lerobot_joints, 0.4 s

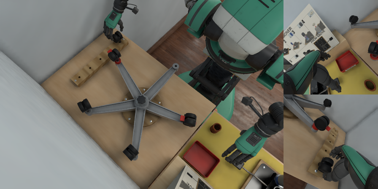R joints 81 130 -76 114 116 -43 -22, 353 -561 94, -2 1 -100, 100 0 -2, 64, tips 15 7 125, 21 86 126, 4 86 126, -12 86 122, -28 88 109. L joints 95 78 -48 132 78 -90 50, 474 252 220, 0 0 -100, -100 0 0, 96, tips 15 12 123, 21 -106 124, 4 -106 125, -13 -107 122, -28 -104 102. Torso joints 118. Base. Camera 797 84 1038, -26 -27 -92, -69 73 -2
{"right_j1.pos": 81.3, "right_j2.pos": 130.0, "right_j3.pos": -76.3, "right_j4.pos": 113.9, "right_j5.pos": 116.2, "right_j6.pos": -43.1, "right_j7.pos": -22.4, "right_grip.pos": 67, "right_thumb_x.pos": 14.9, "right_thumb_y.pos": 7.0, "right_thumb_z.pos": 124.6, "right_index_x.pos": 20.7, "right_index_y.pos": 86.5, "right_index_z.pos": 125.7, "right_middle_x.pos": 4.5, "right_middle_y.pos": 85.9, "right_middle_z.pos": 125.6, "right_ring_x.pos": -12.2, "right_ring_y.pos": 86.5, "right_ring_z.pos": 121.8, "right_little_x.pos": -27.5, "right_little_y.pos": 87.9, "right_little_z.pos": 108.9, "left_j1.pos": 94.6, "left_j2.pos": 77.6, "left_j3.pos": -48.5, "left_j4.pos": 131.7, "left_j5.pos": 77.9, "left_j6.pos": -90.4, "left_j7.pos": 50.4, "left_grip.pos": 100, "left_thumb_x.pos": 15.1, "left_thumb_y.pos": 12.0, "left_thumb_z.pos": 123.1, "left_index_x.pos": 21.1, "left_index_y.pos": -105.7, "left_index_z.pos": 124.2, "left_middle_x.pos": 4.0, "left_middle_y.pos": -106.3, "left_middle_z.pos": 125.3, "left_ring_x.pos": -12.5, "left_ring_y.pos": -106.9, "left_ring_z.pos": 121.6, "left_little_x.pos": -28.1, "left_little_y.pos": -104.4, "left_little_z.pos": 102.2, "t1.pos": 118.2, "forward.pos": 0.0, "left.pos": 0.0, "turn_left.pos": 0.0}

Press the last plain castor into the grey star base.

{"right_j1.pos": 80.9, "right_j2.pos": 128.7, "right_j3.pos": -80.6, "right_j4.pos": 113.8, "right_j5.pos": 115.0, "right_j6.pos": -39.0, "right_j7.pos": -23.2, "right_grip.pos": 53, "right_thumb_x.pos": 15.0, "right_thumb_y.pos": 13.7, "right_thumb_z.pos": 124.6, "right_index_x.pos": 20.7, "right_index_y.pos": 79.6, "right_index_z.pos": 125.7, "right_middle_x.pos": 3.5, "right_middle_y.pos": 77.2, "right_middle_z.pos": 125.7, "right_ring_x.pos": -12.2, "right_ring_y.pos": 77.8, "right_ring_z.pos": 121.8, "right_little_x.pos": -27.5, "right_little_y.pos": 77.1, "right_little_z.pos": 108.9, "left_j1.pos": 94.6, "left_j2.pos": 77.7, "left_j3.pos": -48.5, "left_j4.pos": 131.7, "left_j5.pos": 77.9, "left_j6.pos": -90.4, "left_j7.pos": 50.4, "left_grip.pos": 100, "left_thumb_x.pos": 15.1, "left_thumb_y.pos": 12.0, "left_thumb_z.pos": 123.1, "left_index_x.pos": 21.1, "left_index_y.pos": -105.7, "left_index_z.pos": 124.2, "left_middle_x.pos": 4.0, "left_middle_y.pos": -106.3, "left_middle_z.pos": 125.3, "left_ring_x.pos": -12.5, "left_ring_y.pos": -106.9, "left_ring_z.pos": 121.6, "left_little_x.pos": -28.1, "left_little_y.pos": -104.4, "left_little_z.pos": 102.2, "t1.pos": 118.2, "forward.pos": 0.0, "left.pos": 0.0, "turn_left.pos": 0.0}
